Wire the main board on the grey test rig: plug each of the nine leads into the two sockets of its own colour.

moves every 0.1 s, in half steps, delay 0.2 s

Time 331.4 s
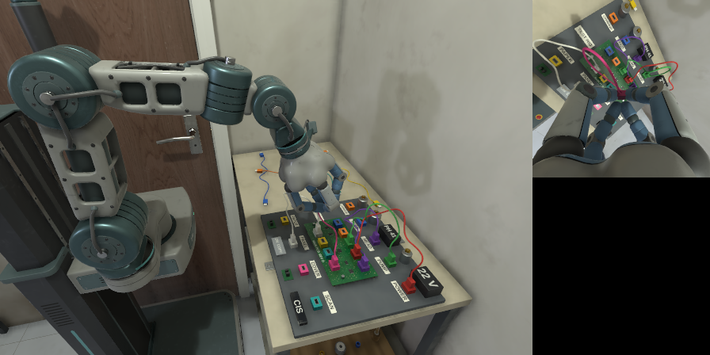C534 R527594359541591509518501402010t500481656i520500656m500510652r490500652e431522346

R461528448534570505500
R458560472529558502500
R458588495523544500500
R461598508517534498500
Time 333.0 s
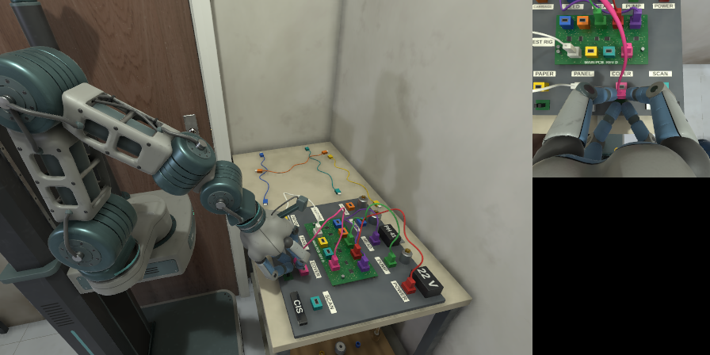C534 R512625353547587510453535419014t500480657i521500657m500513654r488500654e425522344

R520508503502504494500
R512508503
R506508502
R502508501
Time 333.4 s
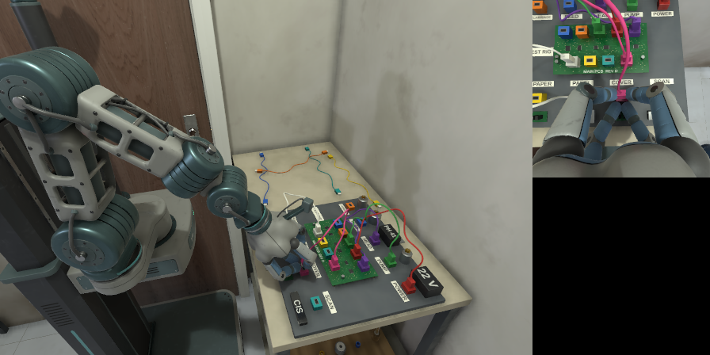C534 R516627354550586510452537420014t500480657i521500657m500513654r488500654e429523345

R501508498
R500508500
R500506500
R500506500
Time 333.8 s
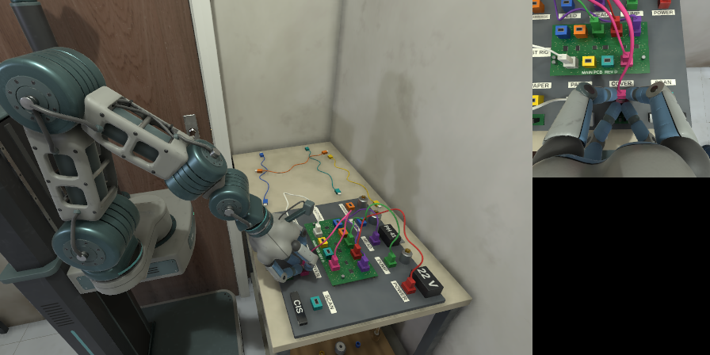C534 R516629354550586510452537420014t500480657i521500657m500513654r488500654e431523345

R500506500
hold
Rt500506497i490500496m500497499r502500499
Rt500508496i488500495m500495498r504500498
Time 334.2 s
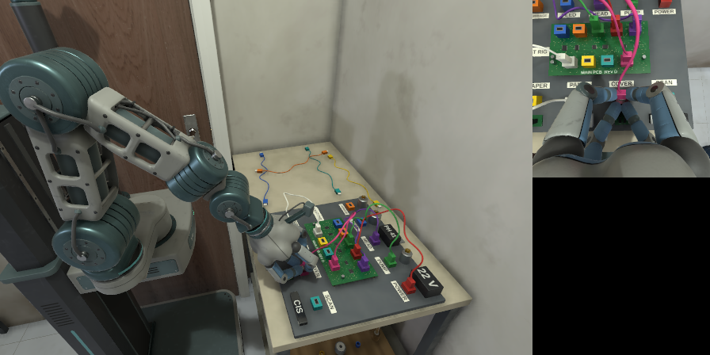C534 R516629354550586510453537420014t500480657i521500657m500513654r488500654e432523345

Rt500509496i486500494m500494497r506500497
Rt500510495i484500492m500493496r507500496
Rt500511495i482500492m500492496r508500496
Ri482500490m500491495r508500495
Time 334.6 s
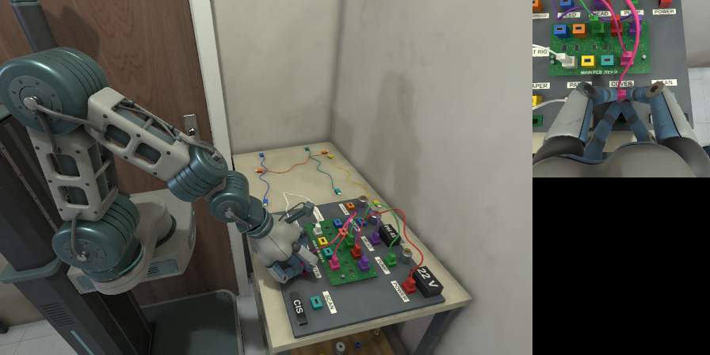C534 R516629354550586510453537420011t500481656i521500657m500511653r489500653e431523345

R498504499t500511495i482500491
R498506499
R498508499e501506498
hold
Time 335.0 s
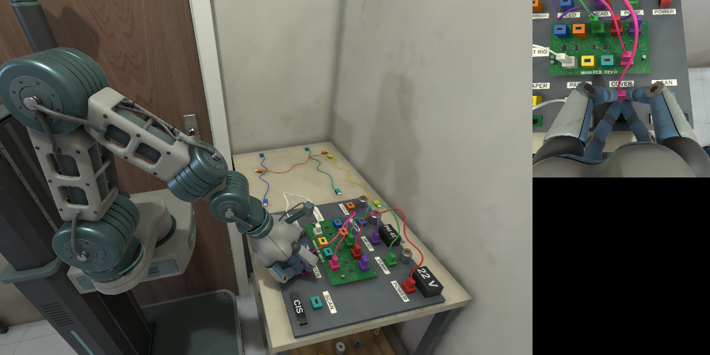C534 R516629354551586510453537420010t500481656i520500656m500510652r490500652e432523345

hold
hold
hold
hold
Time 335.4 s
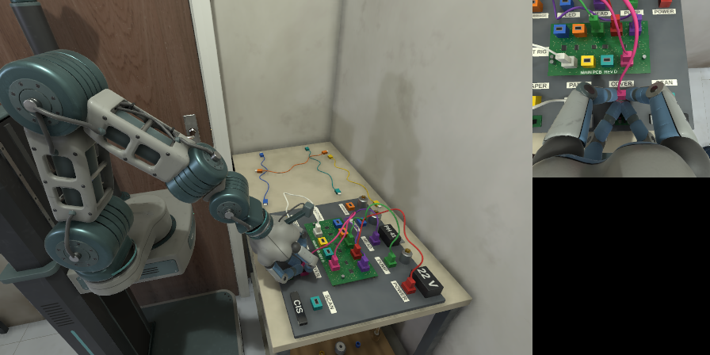C534 R516629354551586510453537420010t500481656i520500657m500510652r490500652e431524344

R496504501499502502500t500512494i480500490m500490495r510500495
R494502500499506502500t500513493i478500488m500489493r511500493
R492504500500508500500t500514493
R492504500500506500500r511500493
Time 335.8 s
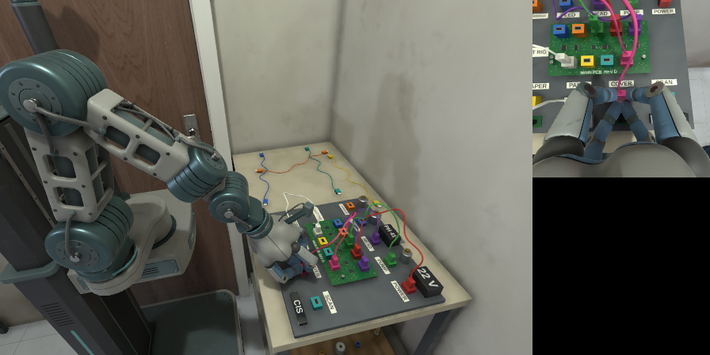C534 R516629354551586509451537421009t500481656i520500656m500510652r490500652e431524345

R492504500499506502500m500489493
R492504500
R494506500
hold
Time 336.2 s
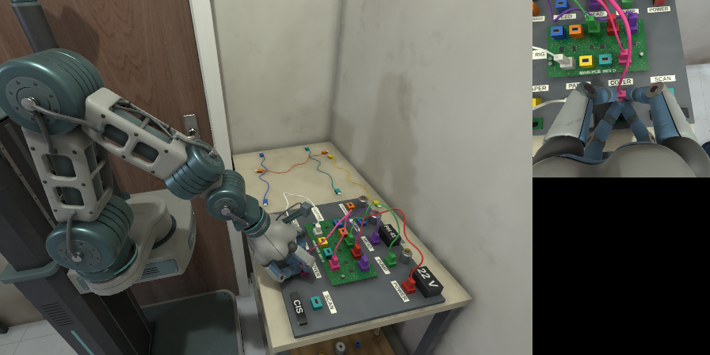C534 R515629354552585507448538423009t500481656i520500657m500509652r490500652e430523345

hold
hold
hold
R492506498501498502500
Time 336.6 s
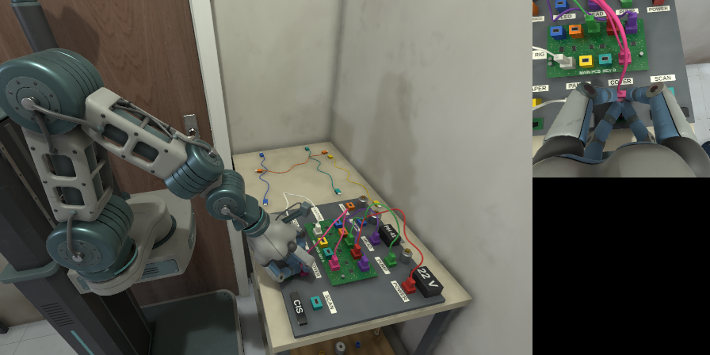C534 R515629354552585507448538423009t500481656i520500657m500509652r490500652e430523345

R492506498501494502500
R490506497499492502500
R492506498499494504500
hold
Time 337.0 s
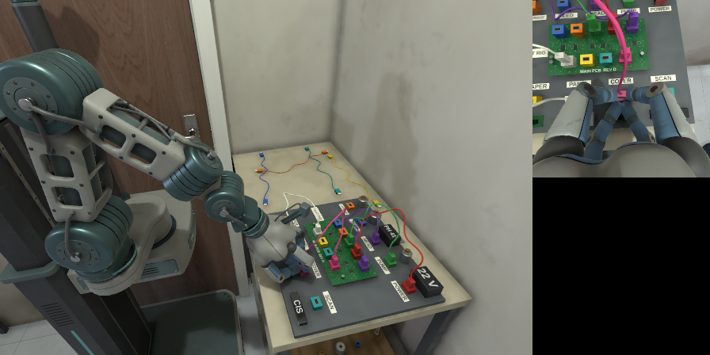C534 R515629353552585509452538421009t500481656i520500657m500509652r490500652e429523345

hold
hold
hold
R494506498
hold
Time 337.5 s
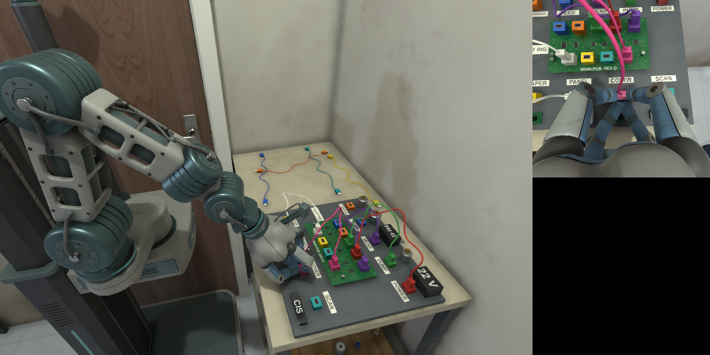C534 R514629353551585509452538421009t500481656i520500657m500509652r490500652e429523345

R494506498499504502500
R495506503499508502500
R495506503499502502500
R496506501499494502500
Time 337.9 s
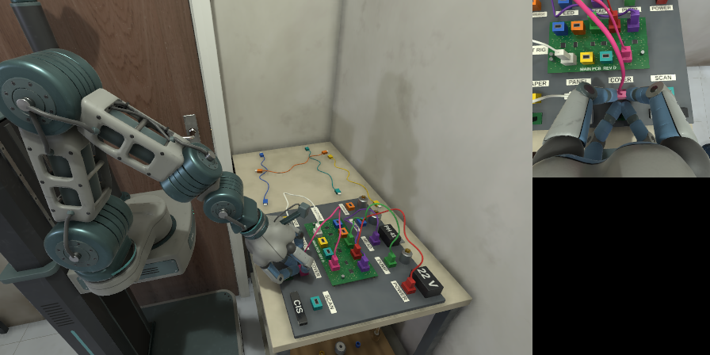C534 R514629354552585508450538422009t500481656i521500657m500509652r490500652e429523345

R494506498501490502500
R495506496501490502500t500513494i477501488
R496506499499496504500i477501488
R496506501499504504500i478501488
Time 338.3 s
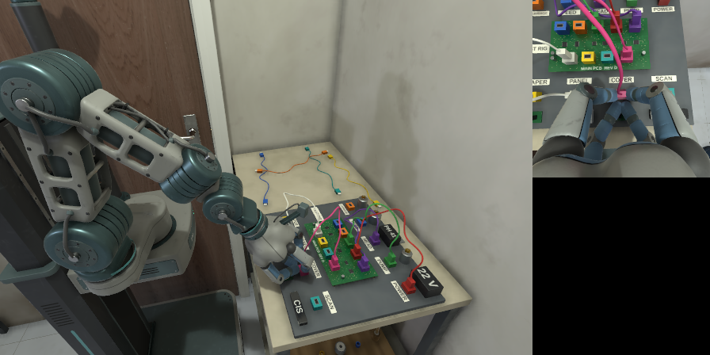C534 R514629353551585511454538420009t500481656i520500657m500509652r490500652e429523344

Ri478501487
R496506501501504502500i477501487
Ri477501487
Ri477501487
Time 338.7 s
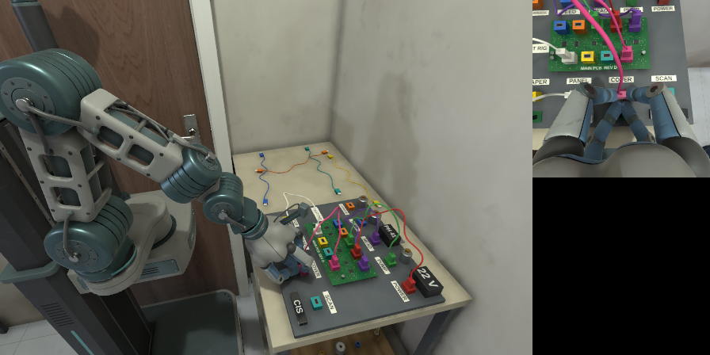C534 R514629353551585510452538421009t500481656i520500656m500509652r490500652e429523344

Ri477501487
R496508499i477502487
R497508497i477502487
R496508499499508502500i477502487
R495508503499520502500i477502487e497504510
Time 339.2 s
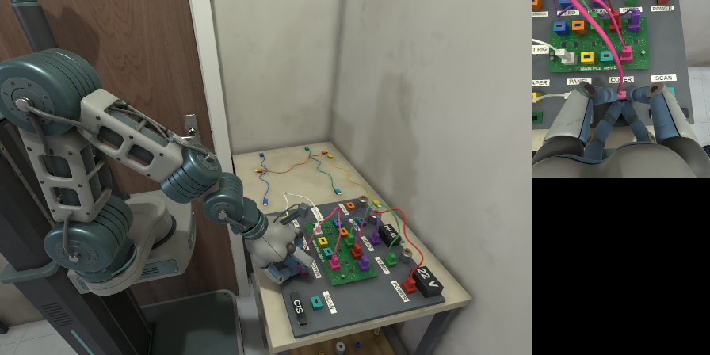C534 R514629353552585510452538421009t500481656i520500656m500509652r490500652e429523344

R495508505i478502487e497508510
R493508502499494504500i477502487e499508502
R497508497499476504500i477502487
R498508493499470504500i477502488
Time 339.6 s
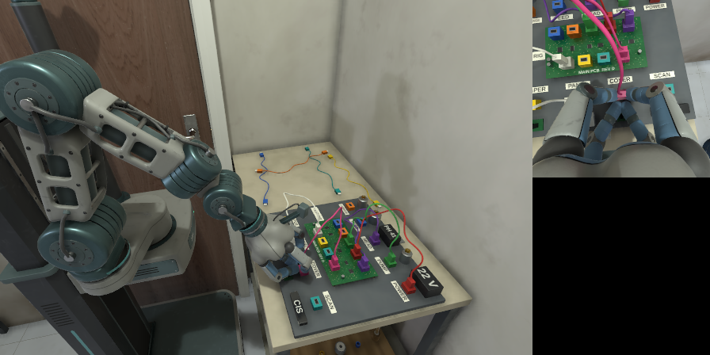C534 R514629354552585506446538425009t500482656i521500657m500509652r490500652e428524346

Ri477502488
R496510501501506502500i477502487
R495508503501516502500i477502487
Ri477502487
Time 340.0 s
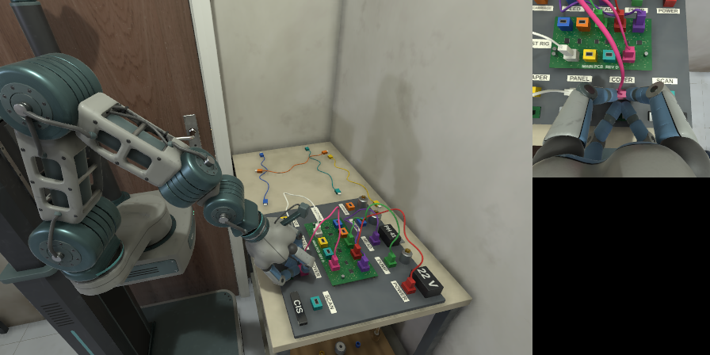C534 R514630353551585512457537418009t500481656i520500656m500509652r490500652e429525344

R498508501499504502500i477502487
Ri477502487
Ri477502487
R496508499501500504500t500515492i474502485m500485491r515500491
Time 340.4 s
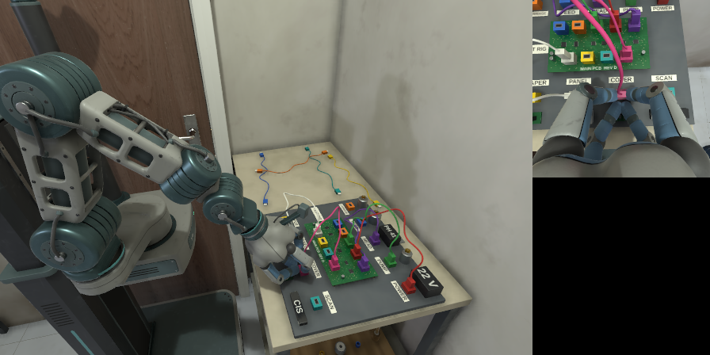C534 R514630353552585509452538421009t500481656i520500656m500509652r490500652e428524345

R496510499t500517490i470502482m500482488r518500488
R498512501t500518490i470502481m500482487
R498514501i470502481
R496516501i470502481
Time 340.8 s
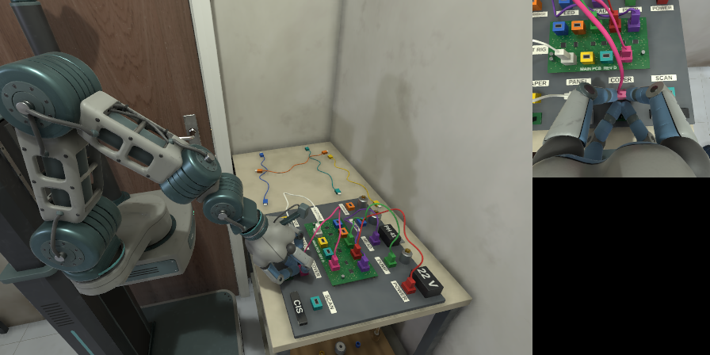C534 R514630353552585509452538421008t500482655i520500656m500509652r491500652e429524345

R496518501i470502482
R496520501i470502482
Ri470502482
Ri470502482
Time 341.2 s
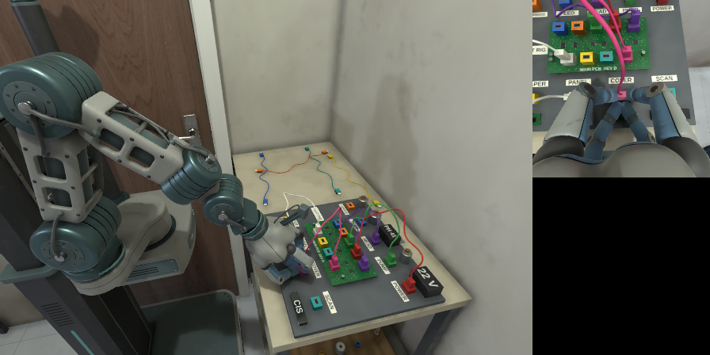C534 R514631353552585509452538421008t500482655i520500656m500509652r491500652e430525345

Ri470502482
Ri470502481
Ri470503481
R496510499499496504500t501516492i471503483m500483489r517500489
R496504499499490504500t501515492i472503483m500484489r516500489
R496500499499488504500i473503484m500485490r515500490
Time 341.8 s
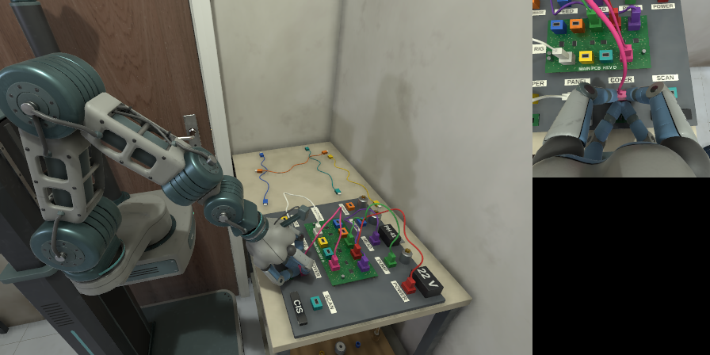C534 R515631353552585510452538421008t500482655i520500656m500509652r491500652e430525345

R498498499501490504500t501515492i473503484
R498496501501500502500i474503485m500486491r514500491
R497494503500516500500t501515493i474503485
R498494506500522500500i474503485
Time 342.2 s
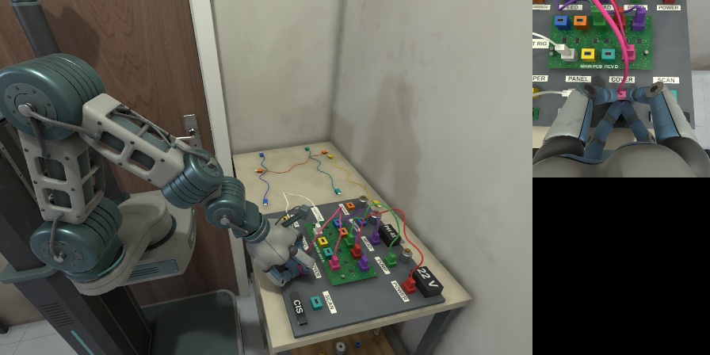C534 R514631353550586513456537418008t500482656i520500656m500509652r491500652e430525344

R499494504500516500500t501514493i474503485
Ri474503484
R498496499500494500500i474503484
R499496498500490500500t501513493i474503485
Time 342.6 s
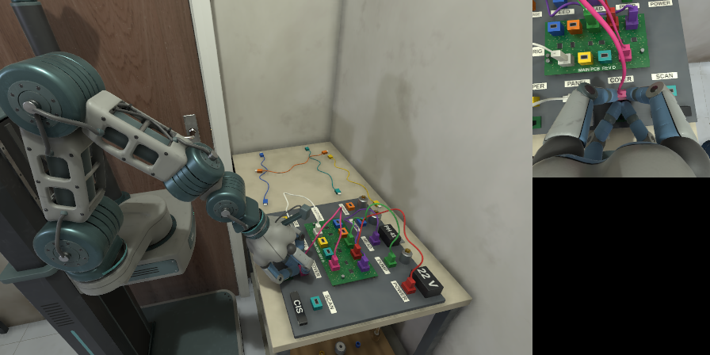C534 R514630354551586507447537424008t500482656i521500657m500509652r491500652e429524345

R498496499501492498500t501514493i474503485
Rt501514493i474503485
Rt501514493i474503485
Rt501514493i474503485
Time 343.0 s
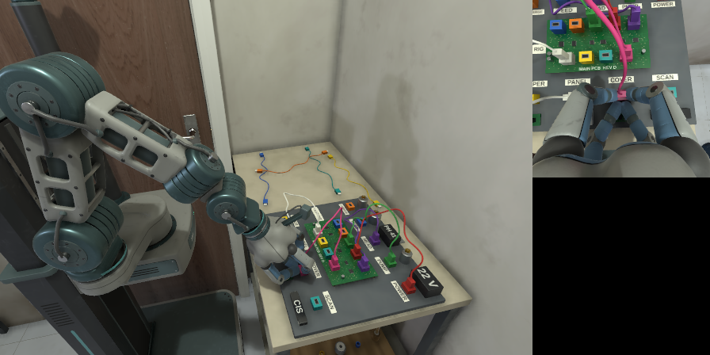C534 R514630354551586509451537421008t500482656i521500657m500509652r491500652e429524345

Rt501514493i474504485m500487492
R498502499500502500500t501514493i474504485
R498510499500504500500t501514493i474504485
R498514501500506500500t501514493i474504485
R498516501499506502500t501512494i476504487m500489493r511500493
R498516499t501513493i474504485m500486491r513500491
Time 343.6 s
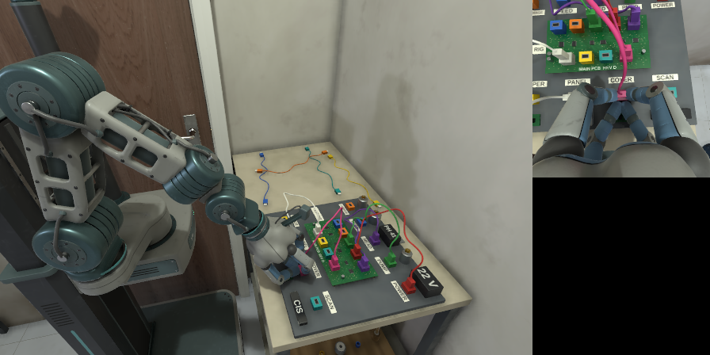C534 R515631354552585508450538422008t500482656i521500657m500509652r491500652e430524345

R498514499499500504500t501513493i474504484
R498510499t501513493i474504484
R498504499500500506500t501513494i474504485
R498500499499500518500t501513493i474504485
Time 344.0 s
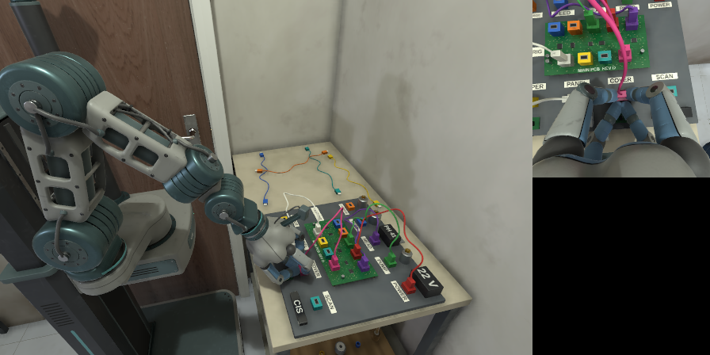C534 R515631354552585508449538423008t500482655i521500656m500509652r491500652e430524345

R500500500496500530500t501513493i474504485
R502498501494500536500t501513493i474504485
R500498500497500534500t501510496i480503490m500490494r510500494
R500500500498500522500t500503499i493501497m500496498r504500498
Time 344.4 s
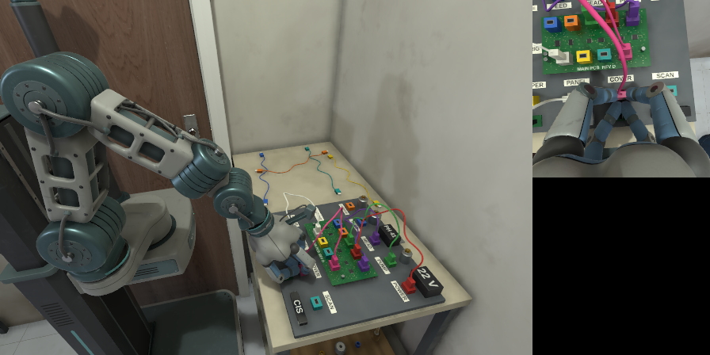C534 R515630354540591506445529422008t500482655i521500656m500509652r491500652e434525346

R498502499499500510500t500499500i501500500m500501500r499500500
Rt500497500i503500500m500503500r497500500
hold
hold
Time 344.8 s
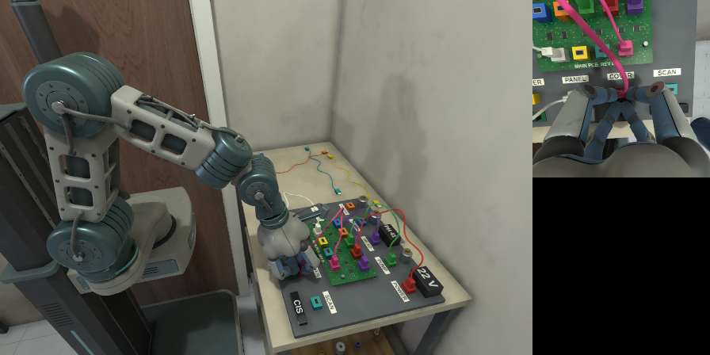C534 R514630354528596505441521422013t500479656i523500657m500512653r488500653e438525346

R500498500
R494484500
R486466498
R478454496t500500499i500500499
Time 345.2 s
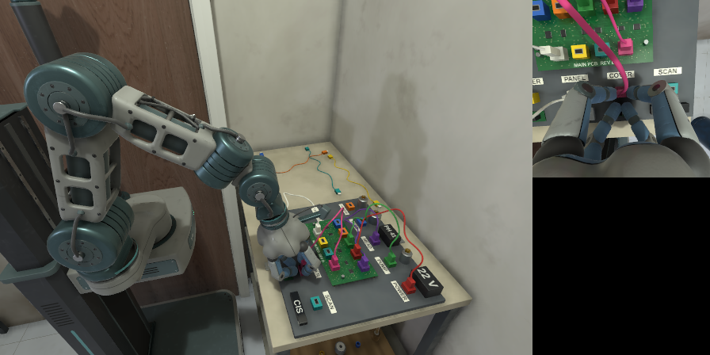C534 R514629354528596505441521422015t500478656i524500657m500513653r487500652e437525346

R476450497499500502500t500500499m500503501r497500501
R481440503498496506500t500498501i500500501m500508503r493500503
R488428513497494510500t500497502m500510504r491500504
R496414524494488513500i501500501m500509504r491500504
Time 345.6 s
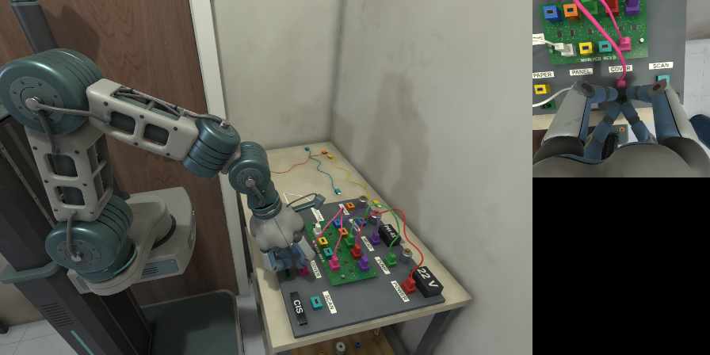C534 R509620353527596505441520422016t500478655i524500656m500514653r486500653e428523345

R503410536494482513500t500498501m500506502
R517428559493468511500r496500501
R530454581490452508500m500502501
R540474596489442503500
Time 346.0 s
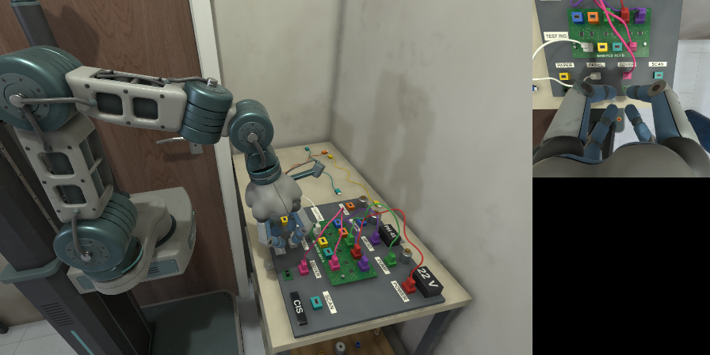C534 R509602359519598503449513415029t500475657i525500657m500524657r477500657e428522346

R543486601489440501500
R543490601490440499500
R545492600490440499500r499500501
R545492600490440497500
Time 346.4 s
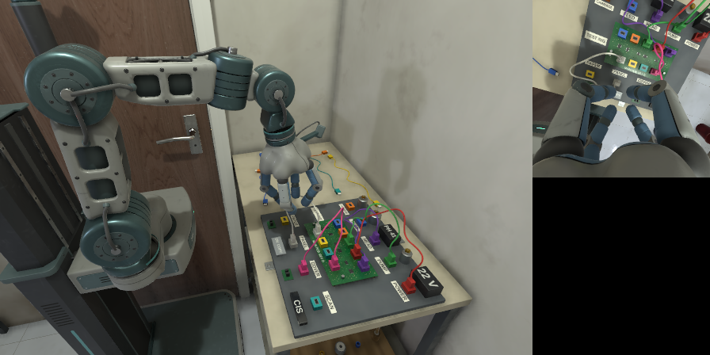C534 R517597381516599503493504400031t500475657i525500657m500525658r475500657e441523352

R546490598488442497500t500498500i502500500m500502500r497500500
R554488592486444490500r498500500
R564488584482448483500t500498500e557516564
R572498576478450483500e564522578
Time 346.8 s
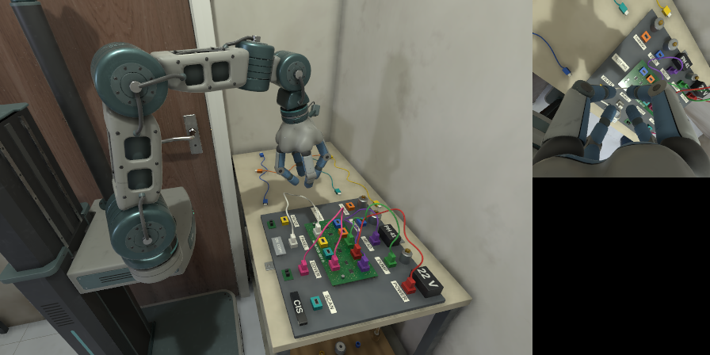C534 R525595399517599502530497405033t500474657i526500657m500526658r474500657e455524363

R575512575474452491500
R577528573469456498500
R574544568466460503500
R561564558462470510500
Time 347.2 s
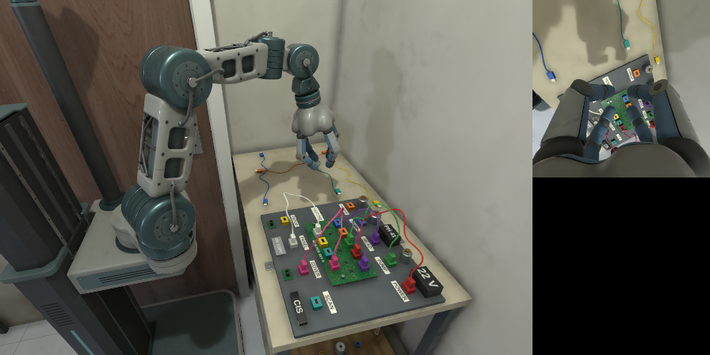C534 R542597418525596492564477427035t500473657i527500657m500527658r473500657e470529382

R547582546458478515500
R537592537460486518500
R531588529464490519500
R523576523469492516500
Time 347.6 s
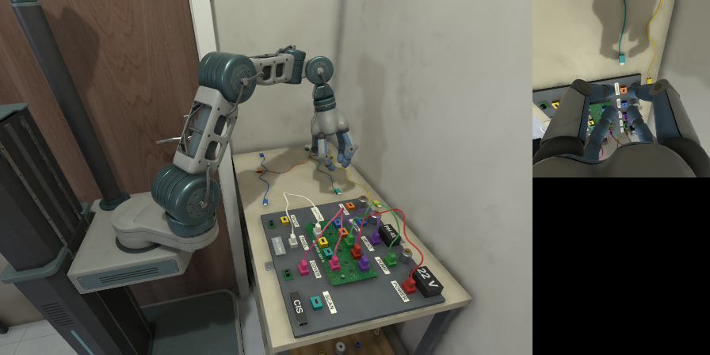C534 R553612428518594470579468447035t500473657i527500657m500527658r473500657e487540412

R518562517475494514500
R511536507485498508500
hold
hold
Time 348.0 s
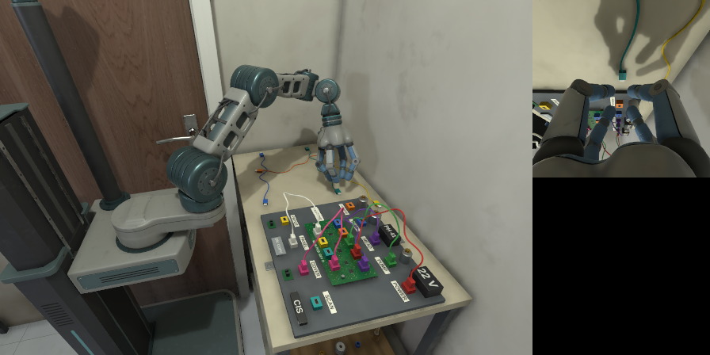C534 R556624432511589456584468456035t500473657i527500657m500527658r473500657e495551434

hold
hold
R501514498488504497500
R501528496481508495500
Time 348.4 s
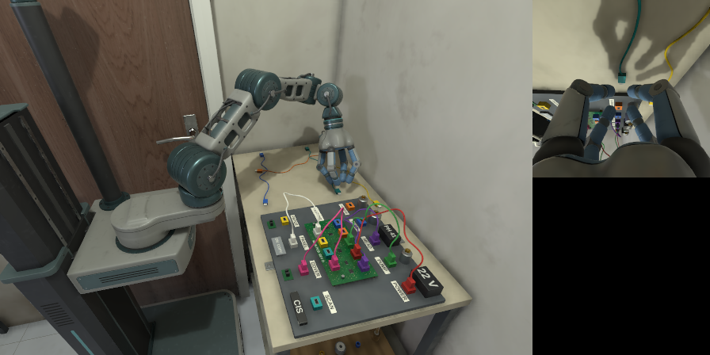C534 R556625431510589455584468457035t500473657i527500657m500527658r473500657e496552434

R500532500482506497500e507536550
R499526498488504499500e501522534
R499520496494502498500e500508515
R500520500t500505500i495500500m500494500r505500500e499500504
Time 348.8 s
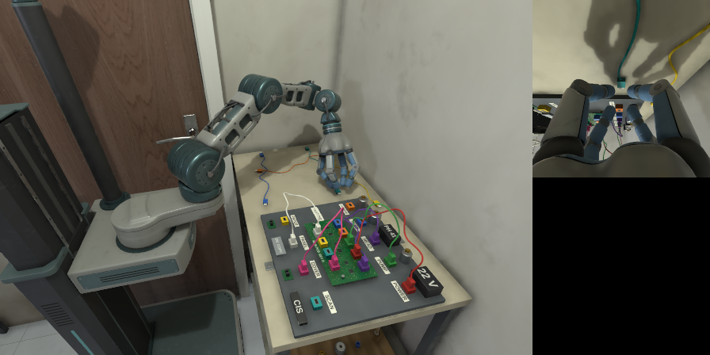C534 R557630431510583445582462457035t500473657i527500657m500527658r473500657e497558443

R502514499
R501510498t500505500i495500500m500494500r505500500
Rt500501499i499500499m500497499r502500499
R500506500t500502499i497500499m500495498r504500498
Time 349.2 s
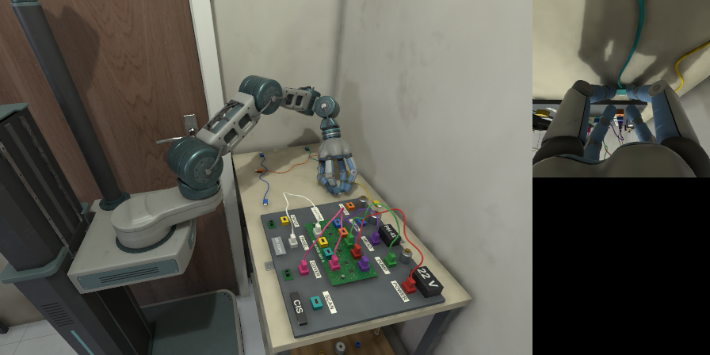C534 R557633430511582444581460457026t500477657i523500657m500523658r477500657e497558443

hold
R500506500t500502500i497500499r504500499
hold
hold
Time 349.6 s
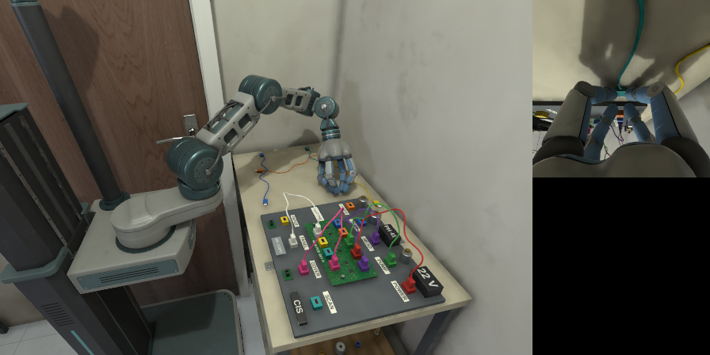C534 R556633431511582444581460457020t500479656i521500656m500518656r481500656e497558443

hold
R502504499
R502502499
R501500498
R500498500
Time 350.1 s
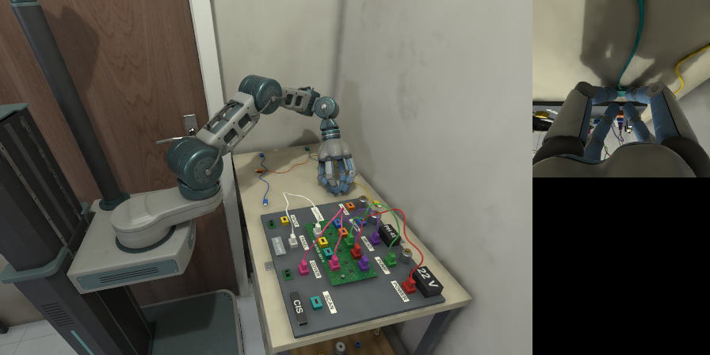C534 R556633431511582444581460457019t500479657i521500656m500517656r482500656e497558443

R500496500
R500494500
R500490500
R500486500
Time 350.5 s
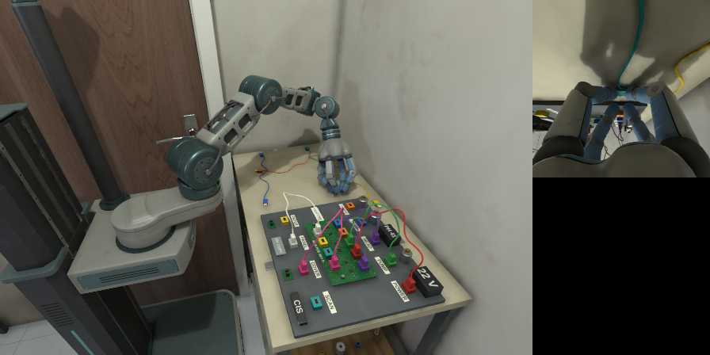C534 R556633431511582444581460457020t500479657i521500656m500517656r482500656e497558444

R500484500
R500482500
R501482498
R500488500
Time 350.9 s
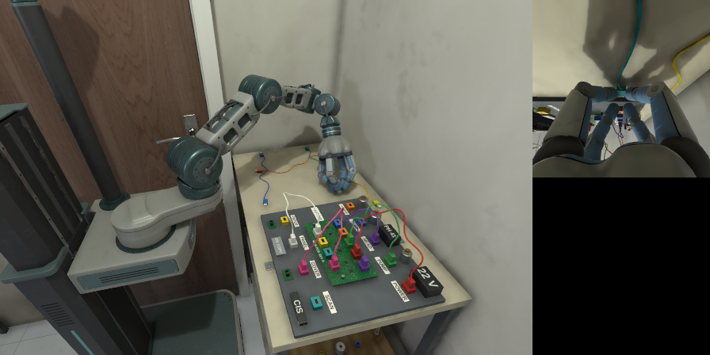C534 R557630431511582444581460457020t500479657i521500656m500517656r482500656e496558444

hold
hold
hold
R498486491501480504500e479442471
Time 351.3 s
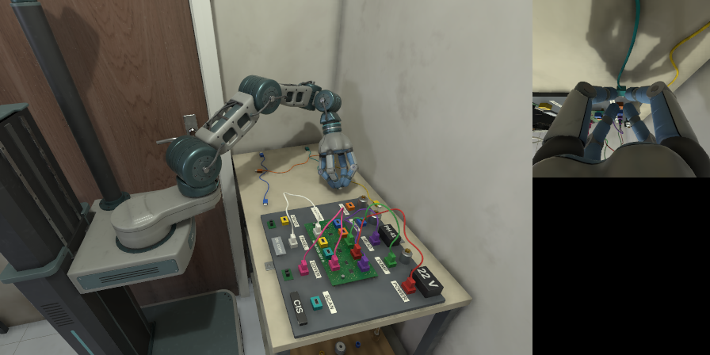C534 R557628431511582444581460457020t500479657i521500656m500517656r482500656e496559445

R496472484503458511500e462404444
R491464479505446514500e453402431
R493462479505442514500
R493462481501440513500
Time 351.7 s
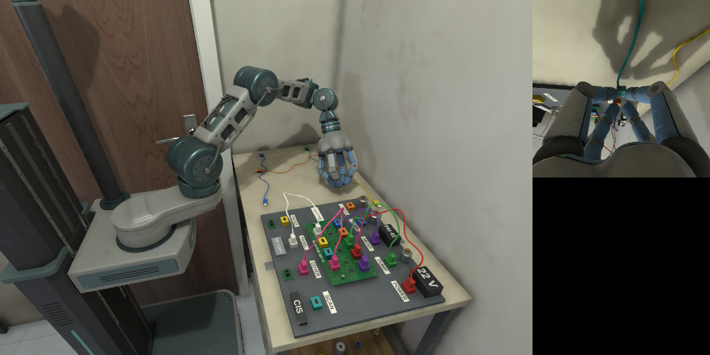C534 R556624428517583447590465473020t500479657i521500656m500517656r482500656e490544436

R493460479499438510500
R493470481495436509500
R490484483494438507500
R490504483492440506500
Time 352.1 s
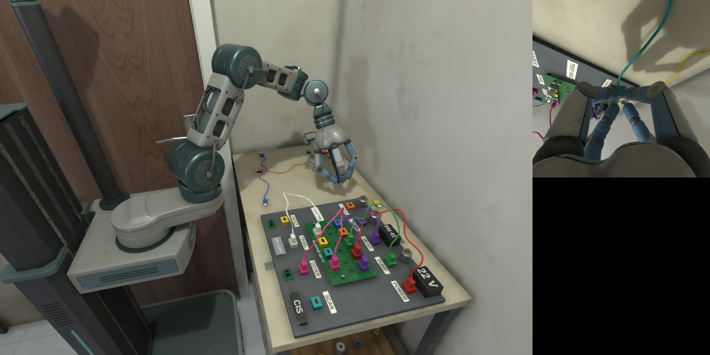C534 R555616424533585459594473522020t500479657i521500656m500517656r482500656e480531422

R490522483489440503500
R490534483485438500500
R488536484484438500500
R486534484482440497500
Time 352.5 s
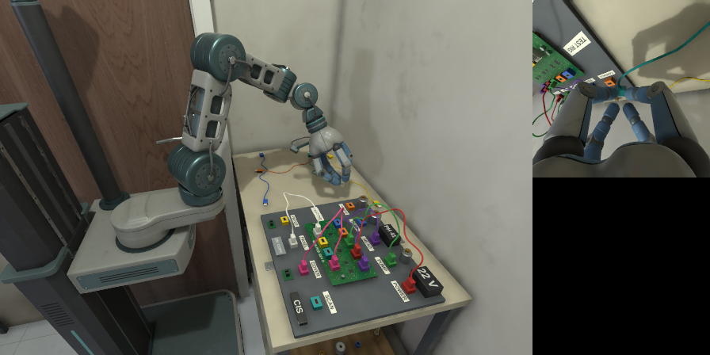C534 R554619422546583469579478558020t500478657i521500656m500517656r482500656e473526412

R486534484480442497500
R489534489485458496500
R495532495492480498500
R498526499
